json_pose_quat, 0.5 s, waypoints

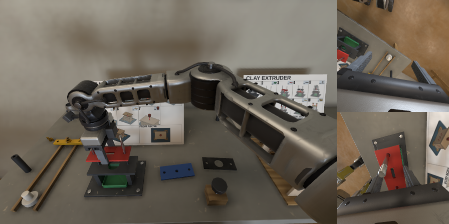R 478 23 152, 0 0 -100, 92 -38 0, 55. L 381 299 280, 0 0 -100, 0 100 0, 110. Base. Head -24 36. Camera 120 -35 532, 74 -33 -58, -40 -92 0
{"right": {"position": [0.478, 0.023, 0.152], "rotation": [0.002, 0.831, 0.557, 0.000], "gripper": 0.055}, "left": {"position": [0.381, 0.299, 0.280], "rotation": [0.000, 0.000, 1.000, 0.000], "gripper": 0.110}, "base": [0.000, 0.000, 0.000], "head": [-0.413, 0.624]}

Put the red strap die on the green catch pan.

{"right": {"position": [0.478, 0.023, 0.099], "rotation": [0.001, 0.831, 0.557, 0.001], "gripper": 0.051}}
